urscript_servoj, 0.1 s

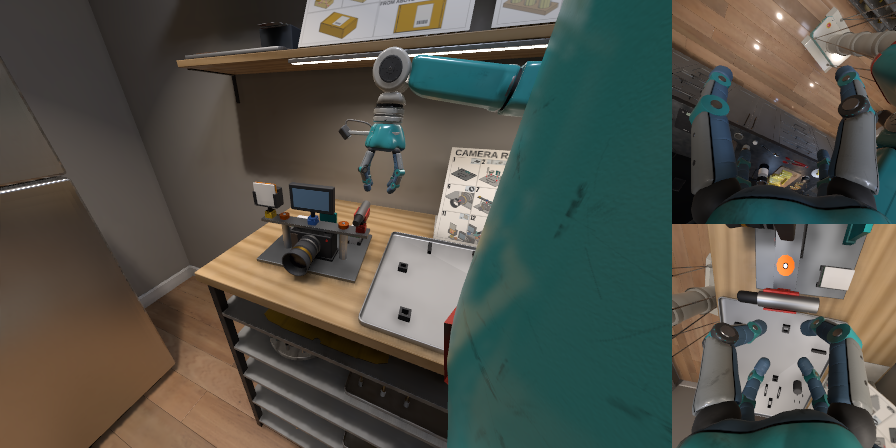R joints -2 74 7 105 81 -98 125, 329 -534 226, -1 9 -100, -38 -92 -8, 53, tips 0 -34 124, 33 0 123, 0 33 123, -33 0 123. L joints 157 90 -122 91 -53 115 -63, 325 424 627, 0 0 -100, 0 -100 0, 126, tips 0 73 123, 73 0 123, 0 -73 123, -73 0 123. Torso joints 665. Base. Head -55 28. Camera 129 -75 387, 51 -72 -47, -82 -57 0
servoj([-0.0274, 1.2954, 0.1237, 1.8258, 1.4133, -1.7177, 2.1848]) # right
rq_move(148) # right
set_thumb([0.000, -0.034, 0.124]) # right
set_index([0.033, 0.000, 0.123]) # right
set_middle([0.000, 0.033, 0.123]) # right
set_ring([-0.033, 0.000, 0.123]) # right
servoj([2.7319, 1.5704, -2.1229, 1.5871, -0.9167, 2.0144, -1.0949]) # left
rq_move(0) # left
set_thumb([0.000, 0.073, 0.123]) # left
set_index([0.073, 0.000, 0.123]) # left
set_middle([0.000, -0.073, 0.123]) # left
set_ring([-0.073, 0.000, 0.123]) # left
set_torso([0.665])
set_base([0.000, 0.000, 0.0000])
set_head([-0.9603, 0.4902])

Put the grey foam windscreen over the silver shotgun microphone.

servoj([-0.3069, 1.2858, 0.3477, 1.8395, 1.4837, -1.6746, 1.9167]) # right
rq_move(145) # right
set_index([0.034, 0.000, 0.123]) # right
set_middle([0.000, 0.034, 0.123]) # right
set_ring([-0.034, 0.000, 0.123]) # right
servoj([2.7310, 1.5705, -2.1231, 1.5861, -0.9175, 2.0138, -1.0964]) # left
